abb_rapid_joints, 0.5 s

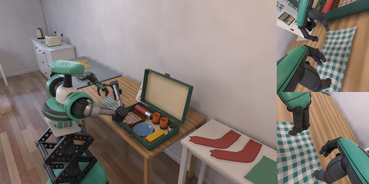R joints 74 23 -60 104 52 -78 26, 520 55 93, -3 2 -100, 73 68 -1, 44, tips 15 17 125, 24 76 125, 6 77 126, -10 40 66, -22 39 60. L joints 101 80 -91 131 83 -50 6, 450 184 92, 3 0 -100, -69 72 -2, 44, tips 15 -17 124, 24 -76 125, 6 -76 125, -10 -40 66, -21 -39 60. Torso joints 171. Base. Camera -299 -1292 973, 56 69 -47, 77 -63 -1
T_ROB_R: MoveAbsJ [73.8,22.7,-60.4,103.6,52.1,-77.9,25.9], vmax, fine, tool0;
T_ROB_R: g_MoveTo 44.2;
T_ROB_R: Set_thumb [15.0,17.1,124.5];
T_ROB_R: Set_index [23.6,76.1,125.4];
T_ROB_R: Set_middle [6.4,76.6,125.8];
T_ROB_R: Set_ring [-10.1,40.0,66.2];
T_ROB_R: Set_little [-21.6,38.6,59.6];
T_ROB_L: MoveAbsJ [100.5,80.1,-90.8,130.7,83.0,-50.3,5.8], vmax, fine, tool0;
T_ROB_L: g_MoveTo 44.1;
T_ROB_L: Set_thumb [14.7,-17.3,124.0];
T_ROB_L: Set_index [24.0,-76.4,125.2];
T_ROB_L: Set_middle [6.3,-76.4,125.1];
T_ROB_L: Set_ring [-10.0,-40.2,65.7];
T_ROB_L: Set_little [-21.4,-39.0,59.6];
Set_torso [171.1];
Set_base [0.0,0.0,0.0];

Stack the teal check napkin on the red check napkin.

T_ROB_R: MoveAbsJ [77.9,13.9,-59.6,85.0,67.2,-73.2,-4.3], vmax, fine, tool0;
T_ROB_R: g_MoveTo 43.9;
T_ROB_R: Set_thumb [15.1,17.0,124.5];
T_ROB_R: Set_index [23.6,76.3,125.4];
T_ROB_R: Set_middle [6.4,76.7,125.7];
T_ROB_R: Set_ring [-10.2,40.0,66.3];
T_ROB_R: Set_little [-21.1,38.7,59.0];
T_ROB_L: MoveAbsJ [101.9,72.5,-91.4,123.7,100.0,-51.8,-22.0], vmax, fine, tool0;
T_ROB_L: g_MoveTo 44.3;
T_ROB_L: Set_thumb [14.8,-17.1,124.0];
T_ROB_L: Set_middle [6.2,-76.5,125.1];
T_ROB_L: Set_ring [-10.0,-40.2,65.9];
T_ROB_L: Set_little [-20.7,-39.4,59.0];
